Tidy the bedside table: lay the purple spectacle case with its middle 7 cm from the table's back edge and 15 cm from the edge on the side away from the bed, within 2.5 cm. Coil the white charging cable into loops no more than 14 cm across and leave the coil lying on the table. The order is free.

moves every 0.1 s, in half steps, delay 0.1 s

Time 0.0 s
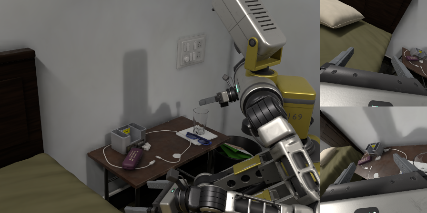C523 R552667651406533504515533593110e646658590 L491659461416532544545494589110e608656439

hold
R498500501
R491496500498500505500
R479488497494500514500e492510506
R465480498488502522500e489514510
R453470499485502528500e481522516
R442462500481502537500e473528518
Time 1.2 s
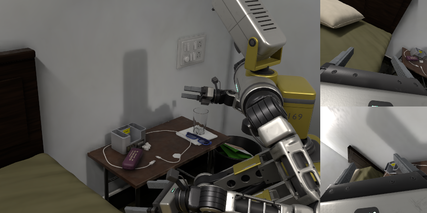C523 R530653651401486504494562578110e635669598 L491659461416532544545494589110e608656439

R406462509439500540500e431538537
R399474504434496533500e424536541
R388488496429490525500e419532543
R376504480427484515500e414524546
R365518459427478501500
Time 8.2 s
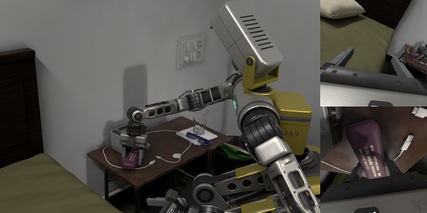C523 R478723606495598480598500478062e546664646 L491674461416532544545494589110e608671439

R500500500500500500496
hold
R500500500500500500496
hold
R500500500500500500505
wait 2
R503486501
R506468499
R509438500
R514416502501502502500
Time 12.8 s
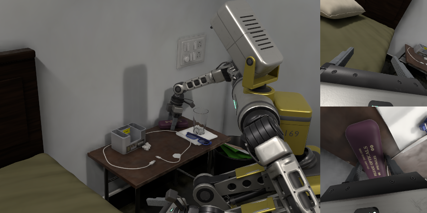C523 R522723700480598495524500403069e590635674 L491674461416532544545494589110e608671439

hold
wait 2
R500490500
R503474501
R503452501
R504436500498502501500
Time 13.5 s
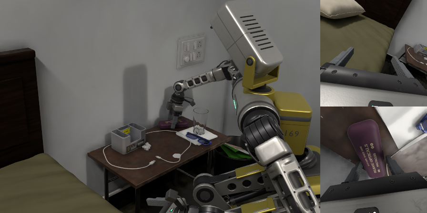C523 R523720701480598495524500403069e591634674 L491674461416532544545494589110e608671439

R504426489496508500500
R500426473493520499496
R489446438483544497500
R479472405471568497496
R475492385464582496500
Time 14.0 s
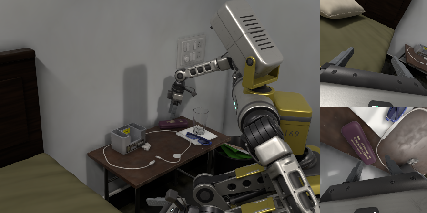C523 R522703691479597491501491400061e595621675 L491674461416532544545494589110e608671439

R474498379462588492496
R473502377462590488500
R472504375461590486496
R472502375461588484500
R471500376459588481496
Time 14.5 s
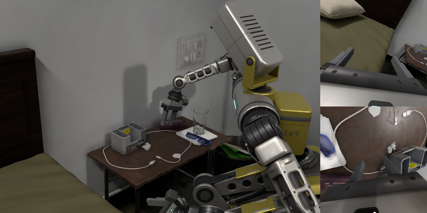C523 R515703659475594477430466438053e595622675 L491674461416532544545494589110e608671439

R472500378457586477500
R473502377456586475496
R473502377457584473500e465556493
R472502378458582470496e460554491
R469512386460574471500e453566483
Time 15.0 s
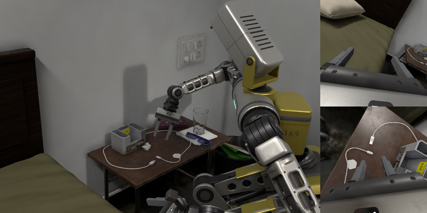C523 R508703626472588462404477518041e589635674 L491674461416532544545494589110e608671439

R467524400465562475495
R469540430478540482500
R471548461491518491500
R479542481
R487528491
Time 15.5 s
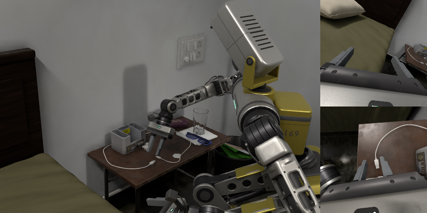C523 R500712606470584455417500555036e577652668 L491674461416532544545494589110e608671439

hold
hold
hold
R500500500
R500502500498500501497
R500510500
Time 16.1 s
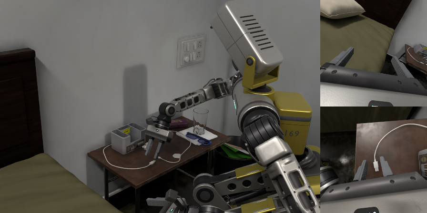C523 R499715605470584455417500555036e576655667 L491674461416532544545494589110e608671439

R501520502500502500497
R501532502
R499538503498502501500
R500532500
R500520500500502500500
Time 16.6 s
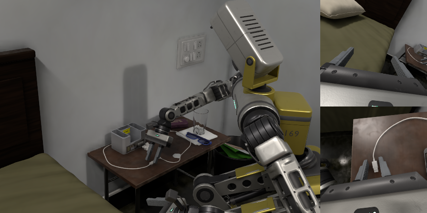C523 R499722606469583454418500557030e576657666 L491674461416532544545494589110e608671439

hold
hold
hold
R500502500500500500494
hold
R500502500500500500494
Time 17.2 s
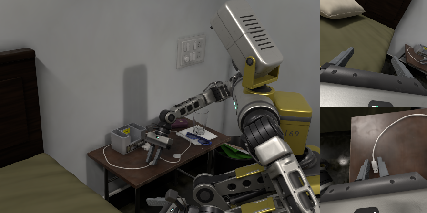C523 R499723606469583455418500557024e576658665 L491674461416532544545494589110e608671439

hold
R500502500500500500494
hold
R502502499500500500495
hold
R500502500500500500495
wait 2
R496484502502498499500
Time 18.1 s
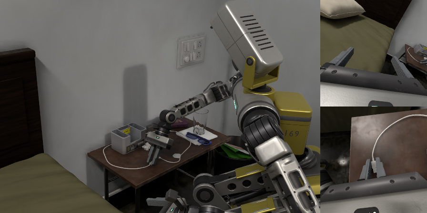C523 R499723606468583455418500557015e577658665 L491674461416532544545494589110e608671439

R492460506504496498500
R481424512508494503500
R477398516513494507500
R474386520529500517500
R472388521542506526500
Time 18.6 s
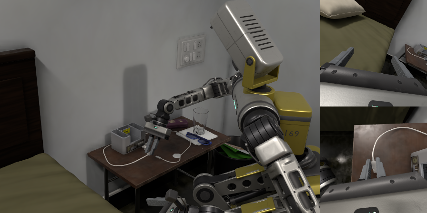C523 R495709608468585458416495554015e575653667 L491674461416532544545494589110e608671439

R470388524547508530500
R466388531545510531500e470472502
R463384537531508527500e474470502
R459382543517506520500e482470505
R457384549508504516500e484470504
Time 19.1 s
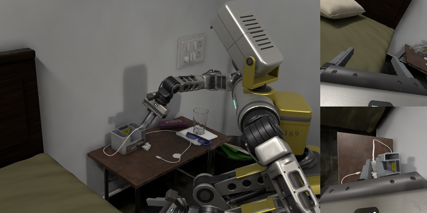C523 R487678616445583493426455550015e569645668 L491674461416532544545494589110e608671439

R456386551505504515500e483470502
R456388556505506513500e479472499
R456390558505508513500e476472497
R459390561504508512500
R463388564503508514500
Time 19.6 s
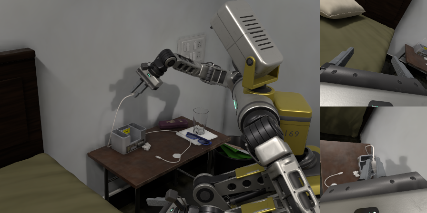C523 R475648630434575501436443551015e564638669 L491674461416532544545494589110e608671439

R470388565503510514500
R477388565505510513500
R489386566506508512500
R502386566511506512500
R522384561524500512500e502454504 Le502500499
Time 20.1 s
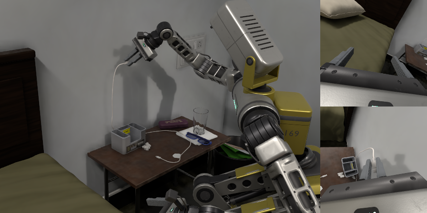C523 R468618647426567509447434553015e557629667 L491674461416532544545494589110e608671439

R539388554539488511500
R555396546564470503500
R563410535587454494500
R566422525598448486500
R567436522603446482500
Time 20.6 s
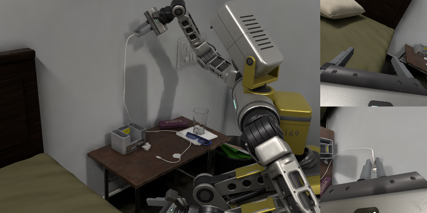C523 R479589660419555521445417507015e560618668 L491674461416532544545494589110e608670439

R567448518603448477500
R569456517603450473500
R573466515603450468500
R579476514603452464500e548488511
R586494510603452459500
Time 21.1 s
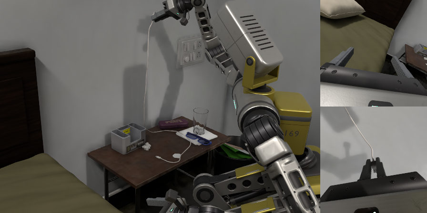C523 R498576665418548531451467419015e569613671 L491674461416532544545494589110e608670439

R590514506600454454500
R589538504596452447500
R582558503594452441500
R569574503588450440500
R553582502585446437500
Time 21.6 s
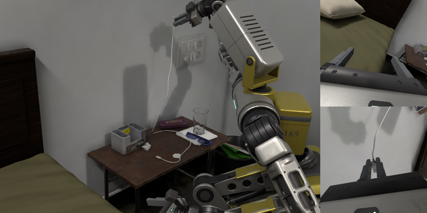C523 R521582667423550540497560420015e587616674 L491674461416532544545494589110e608671439

R530582505577442436500
R507582510574438438500
R482586514569432441500
R463590515566428444500e541512493
R445596515563426448500e525506496
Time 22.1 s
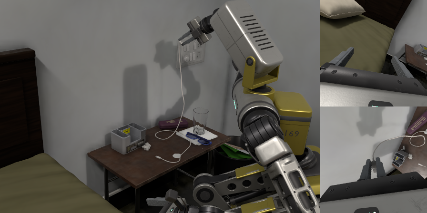C523 R527604669432561540564576493015e606623673 L491674461416532544545494589110e608671439

R436600515561426451500e509502500
R430606508558426455500
R429608502553426459500
R437608491545430464500
R450604481537440470500
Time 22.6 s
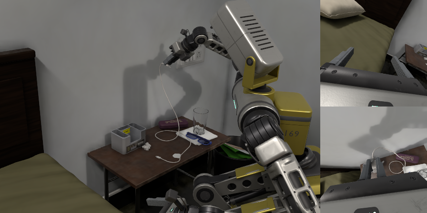C523 R510631672437571531565527571015e608623673 L491674461416532544545494589110e608671439

R469582478526458480500
R484554481514474488500
R495524489506488495500
hold
hold
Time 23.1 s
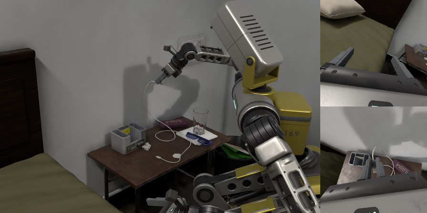C523 R503650668439576525539501592015e604622674 L491674461416532544545494589110e608671439

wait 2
R500500500
R502504495502498499500
R506510486504496498500
R515524472504490496500
R527540455507482492500
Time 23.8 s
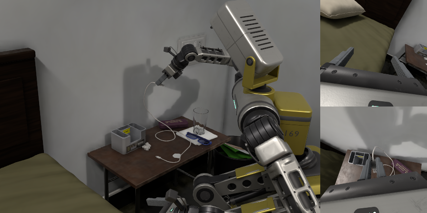C523 R504651665440576525537499593015e604622674 L491674461416532544545494589110e608671439

R534554443505474488500
R538562438496468484500
R540568437487466479500e521504496
R541572439483464480500
R540576446486462482500
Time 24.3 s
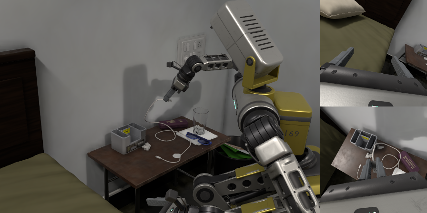C523 R513667650446584507510498599015e610622672 L491674461416532544545494589110e608671439

R540580455492462484500
R538582465498464487500
R537586475505468493500
R534586487513470500500
R531586500520472508500
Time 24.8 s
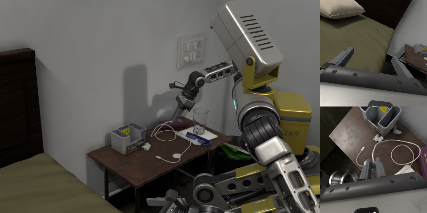C523 R523689640456589490478500598015e612620672 L491674461416532544545494589110e608671439

R527578509522478516500e508500498
R522566513522482522500e516510496
R516556514522486525500e517516498
R515558517520486521500e505516502
R517564520518484518500e491516505
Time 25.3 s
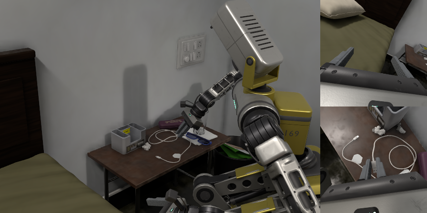C523 R530708643443582498463477590015e614622671 L491674461416532544545494589110e608670439

R518562518515484512500e483514506 Le500504500
R513548513511486508500e482512509
R507530510507492505500e483506506
R506518508506496504500
R502508504504498503511
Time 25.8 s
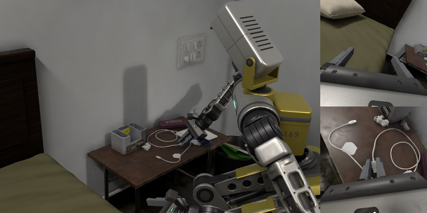C523 R533720646436577499456464583015e611625672 L491674461416532544545494589110e608671439

R499504503
L500500500
hold
hold
hold
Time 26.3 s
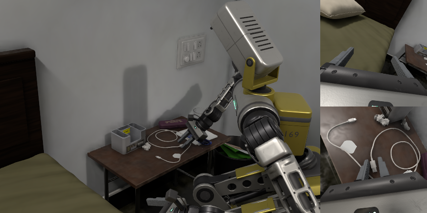C523 R533721647435576499456463582026e610625672 L491674461416532544545494589110e608671439

hold
hold
hold
hold
hold
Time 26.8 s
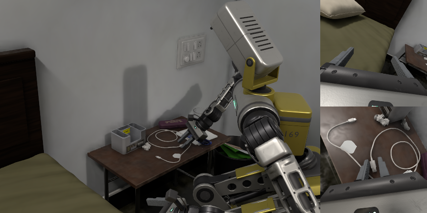C523 R533721647435576499456463582026e610625672 L491674461416532544545494589110e608671439

hold
R500490500
R500480500499504498500
R499472503485520488500e496472500 Le501500502
R501472502469540478503e483460502
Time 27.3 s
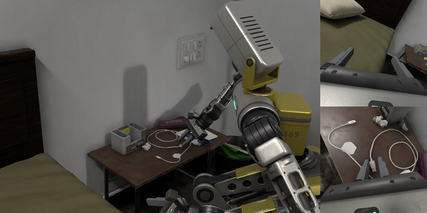C523 R534718647436577500458465584026e611624672 L491674461416532544545494589110e608671439

R503480501460558471500e471466504
R501490502459570467500e462478506
R503496501459580463500
R503496501462588461503
R503496501466594464500
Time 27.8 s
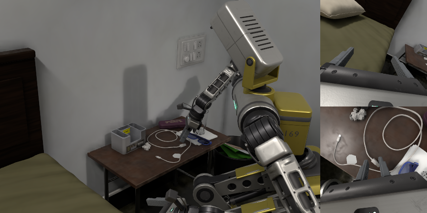C523 R534714648462593501512504599032e605617673 L491674461416532544545494589110e608671439

R504496498469600466500
R503496501477602472500
R503498501482604478500
R503498501486606482500
R500498500490608485503
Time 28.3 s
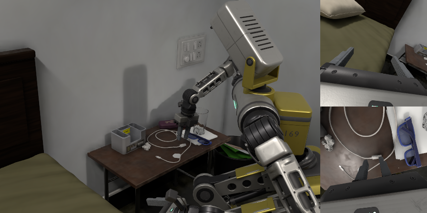C523 R535714648489599500588510547032e598623674 L491674461416532544545494589110e608671439

R500498500494608488500
R500498500495608489500
R503500501496608493500
R503500501497610495500
R500500500499610498500
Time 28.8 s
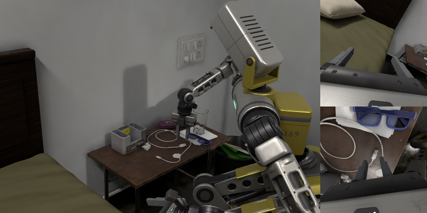C523 R535713648499600500588501452035e595626675 L491674461416532544545494589110e608671439

R500500500499610498500
R502500499500608500500
R500500500500610500500
R500500500498610501500
R500500500497610504500
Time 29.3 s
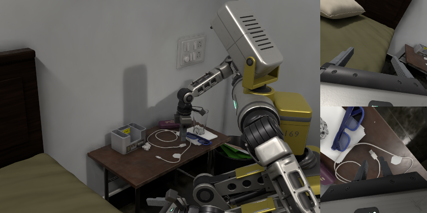C523 R535713648499600500506500400035e594626675 L491674461416532544545494589110e608671439

R500500500496610504500
R499500498494608505500
R499500498492608506500
R499500498488608508500
R499500498485608510500
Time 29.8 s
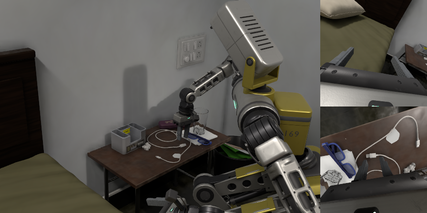C523 R535713648493600497420493441035e596624675 L491674461416532544545494589110e608671439

R497498499480608510500e524486499
R497498499475606513500
R495498498470604515500
R498500496465602515500
R496500497459598516500
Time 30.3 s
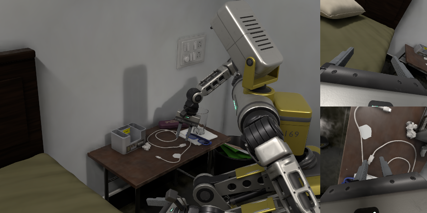C523 R534713647476596489408481535035e602619674 L491674461416532544545494589110e608671439

R497500499455592514500e528486493
R498502501454584512500
R497508499464560509500e516504496
R499514498479532504500e511516499
R497512499492512502500
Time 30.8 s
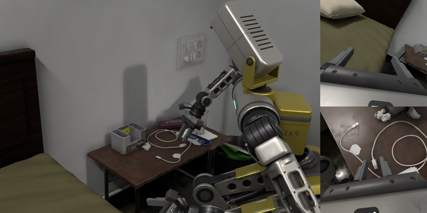C523 R534714647455587480456498590035e609616672 L491674461416532544545494589110e608671439

R499506498498504501500
hold
hold
R502510499502490495496
R502520499503480492500
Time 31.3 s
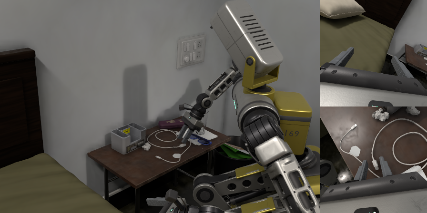C523 R534715647455587480459500591035e609618672 L491674461416532544545494589110e608671439

R501530497504476491500
R501536497504478494500
R502530499502486495500
R500518500501494497500
R500506500500498500497
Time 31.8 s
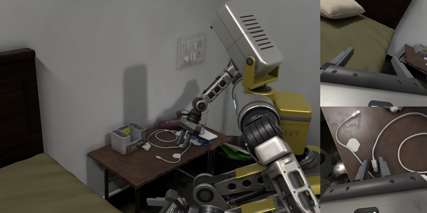C523 R534723646464590475444500583031e603622674 L491674461416532544545494589110e608671439

hold
hold
R500500500500502500494
hold
R500500500500500500494
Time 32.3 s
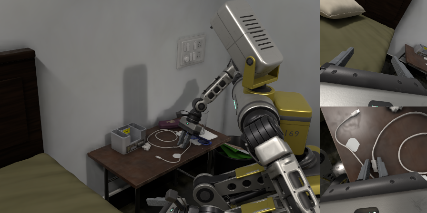C523 R534723646464590475444500583022e602622674 L491674461416532544545494589110e608671439

hold
R500500500500500500494
hold
hold
hold
R501488497502492499500
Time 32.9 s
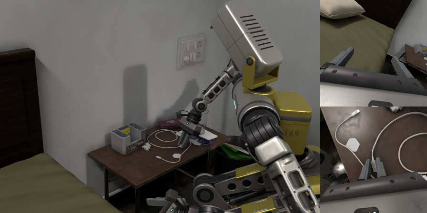C523 R534723646464590475444500583016e602622674 L491674461416532544545494589110e608671439

R501472493502482499500
R501446488503468501500
R503426480505454502500
R504414478520448503500
R504412478532446506500
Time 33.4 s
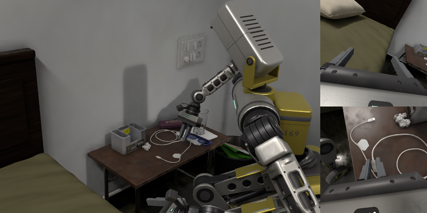C523 R535711643471591470424497565016e607619673 L491674461416532544545494589110e608671439

R506412481540446509500
R505410484542442512500e532488488
R505408488528436520500e546486481
R505408497515428526500e564482472
R508414516519422529500e568484466
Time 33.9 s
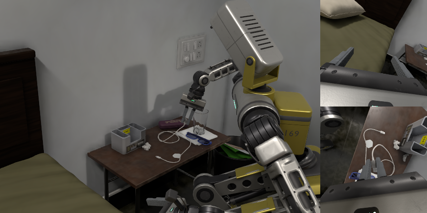C523 R536686639470594484405472511016e617614669 L491674461416532544545494589110e608671439

R508426534533418530500e565492465
R507452562551424526500
R504478588565434518500
R502498602572450506500
R500508606572464497500
